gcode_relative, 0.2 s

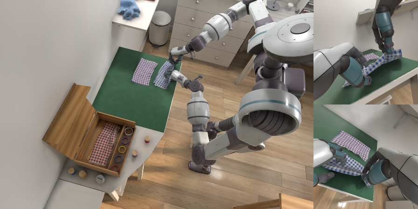R 516 -348 81, 0 1 -100, 100 -5 0, 0, tips 23 53 153, 30 74 153, 6 62 155. L 512 -240 36, 44 -36 -82, -86 9 -50, 36, tips 21 -30 153, 30 -86 154, 6 -86 154. Base. Camera 440 741 1328, 7 -49 -87, -95 -29 9

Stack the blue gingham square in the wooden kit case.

T1 G91 G1 X0.0 Y0.0 Z0.0 A0.0 B0.0 C0.0 S0.6
T2 G91 G1 X8.6 Y-4.1 Z0.1 A0.0 B0.0 C0.0 S35.9
